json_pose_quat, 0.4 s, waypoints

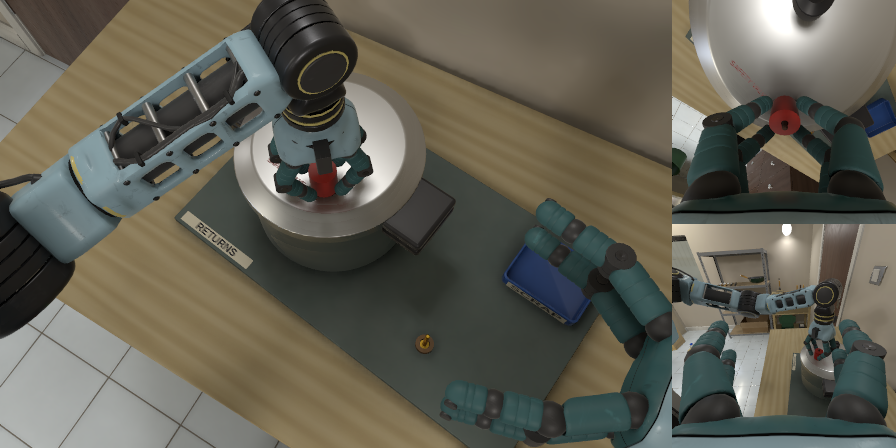R 476 -90 436, -1 100 -7, 100 1 -4, 112, tips 19 -66 131, 19 66 131, -19 66 131, -19 -66 131. L 595 140 212, 0 0 -100, 68 -74 0, 24, tips 19 20 131, 19 -20 131, -19 -18 131, -19 18 131. Base. Camera 344 -61 807, 32 24 -92, 52 -86 -5
{"right": {"position": [0.476, -0.090, 0.436], "rotation": [0.495, -0.526, -0.508, -0.469], "gripper": 0.112, "thumb": [0.019, -0.066, 0.131], "index": [0.019, 0.066, 0.131], "middle": [-0.019, 0.066, 0.131], "ring": [-0.019, -0.066, 0.131]}, "left": {"position": [0.595, 0.140, 0.212], "rotation": [0.001, 0.932, 0.362, -0.001], "gripper": 0.024, "thumb": [0.019, 0.020, 0.131], "index": [0.019, -0.020, 0.131], "middle": [-0.019, -0.018, 0.131], "ring": [-0.019, 0.018, 0.131]}, "base": [0.000, 0.000, 0.000]}

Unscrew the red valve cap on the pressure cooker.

{"right": {"position": [0.475, -0.090, 0.436], "rotation": [0.494, -0.526, -0.509, -0.470]}, "left": {"position": [0.595, 0.139, 0.212], "gripper": 0.011, "thumb": [0.019, 0.013, 0.131], "index": [0.019, -0.013, 0.131], "middle": [-0.019, -0.014, 0.131], "ring": [-0.019, 0.013, 0.131]}}
